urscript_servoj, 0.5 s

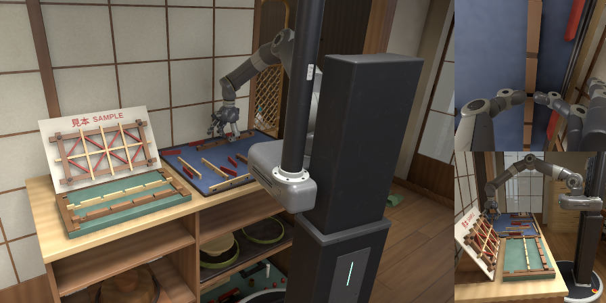R joints 19 64 32 71 -52 61 -15, 746 -11 824, 3 1 -100, 96 29 3, 10, tips 0 -18 158, 30 112 167, 0 15 160, -30 108 170. Torso joints 777. Base. Camera -650 575 1432, 84 -36 -41, -38 -93 3
servoj([0.3385, 1.1149, 0.5581, 1.2452, -0.9142, 1.0726, -0.2543])
rq_move(238)
set_thumb([0.000, -0.018, 0.158])
set_index([0.030, 0.112, 0.167])
set_middle([0.000, 0.015, 0.160])
set_ring([-0.030, 0.108, 0.170])
set_torso([0.777])
set_base([0.000, 0.000, 0.0000])

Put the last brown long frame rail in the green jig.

servoj([0.3453, 1.0718, 0.5661, 1.2628, -0.9041, 1.1014, -0.2782])
rq_move(255)
set_thumb([0.000, -0.004, 0.149])
set_index([0.030, 0.097, 0.175])
set_middle([0.000, -0.008, 0.145])
set_ring([-0.030, 0.104, 0.172])
set_base([0.000, 0.000, 0.0001])
